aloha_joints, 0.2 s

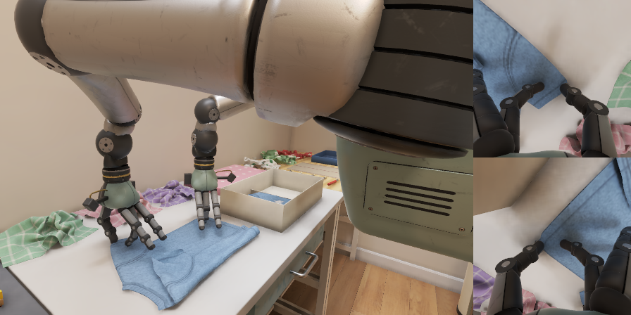R joints 102 22 -118 92 -66 12 18, 551 -120 20, -2 1 -100, -78 63 3, 25, tips 0 -22 145, 23 103 129, 0 20 147, -23 103 129. L joints 100 14 -120 72 -67 19 -15, 612 113 21, -4 -1 -100, 96 26 -4, 25, tips 0 22 145, 23 -102 129, 0 -20 147, -23 -102 129. Torso joints 648. Base. Camera 66 456 352, 54 -82 -19, -83 -55 5
[1.747, 0.237, -2.094, 1.259, -1.170, 0.338, -0.267, 0.19, 0.000, 0.022, 0.145, 0.023, -0.102, 0.129, 0.000, -0.020, 0.147, -0.023, -0.102, 0.129, 1.778, 0.384, -2.057, 1.598, -1.151, 0.204, 0.311, 0.20, 0.000, -0.022, 0.145, 0.023, 0.103, 0.129, 0.000, 0.020, 0.147, -0.023, 0.103, 0.129, 0.648, 0.000, 0.000, 0.000]

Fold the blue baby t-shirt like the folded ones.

[1.740, 0.235, -2.096, 1.254, -1.166, 0.336, -0.268, 0.19, 0.000, 0.023, 0.145, 0.023, -0.103, 0.129, 0.000, -0.020, 0.147, -0.023, -0.102, 0.129, 1.772, 0.383, -2.059, 1.594, -1.148, 0.200, 0.310, 0.20, 0.000, -0.022, 0.145, 0.023, 0.102, 0.130, 0.000, 0.021, 0.146, -0.023, 0.103, 0.129, 0.648, 0.000, 0.000, 0.000]
